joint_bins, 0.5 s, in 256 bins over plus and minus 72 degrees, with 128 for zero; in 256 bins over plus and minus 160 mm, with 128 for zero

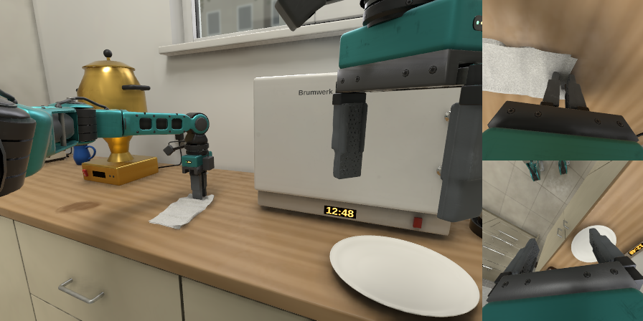R joints 117 3 -90 78 -64 96 -103, 405 61 215, 0 0 -100, 0 100 0, 94. L joints 71 91 -75 72 92 -86 -59, 338 640 18, 0 0 -100, 64 76 0, 16. Torso joints 138. Camera 217 -95 280, 32 92 -22, 94 -33 -2

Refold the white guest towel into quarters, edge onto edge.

128 128 128 128 128 128 128 255 135 132 139 133 124 111 129 110 128
